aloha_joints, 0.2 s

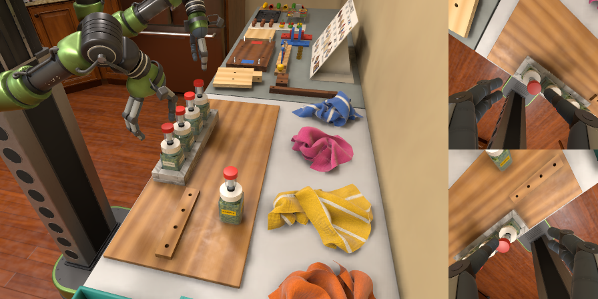R joints -9 -11 128 29 -88 137, 407 -116 231, 1 0 -100, -53 -85 -1, 79, tips 0 -49 146, 12 47 147, -12 48 146. L joints 17 -8 127 39 -104 119, 406 250 240, 0 1 -100, 52 -86 -1, 67, tips 0 42 145, 12 -41 147, -12 -41 147. Torso joints 825. Base. Camera 740 -679 650, -21 75 -63, 97 25 -3
[0.295, -0.142, 2.221, 0.686, -1.809, 2.076, 0.53, 0.000, 0.042, 0.145, 0.012, -0.041, 0.147, -0.012, -0.041, 0.147, -0.152, -0.185, 2.230, 0.512, -1.540, 2.397, 0.63, 0.000, -0.049, 0.146, 0.012, 0.047, 0.147, -0.012, 0.048, 0.146, 0.825, 0.000, 0.000, 0.000]

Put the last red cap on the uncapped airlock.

[0.451, -0.106, 2.184, 0.714, -1.852, 2.025, 0.63, 0.000, 0.049, 0.145, 0.012, -0.048, 0.147, -0.012, -0.047, 0.147, -0.034, -0.191, 2.245, 0.561, -1.604, 2.310, 0.63, 0.000, -0.049, 0.146, 0.012, 0.048, 0.147, -0.012, 0.048, 0.146, 0.825, 0.000, 0.000, 0.000]
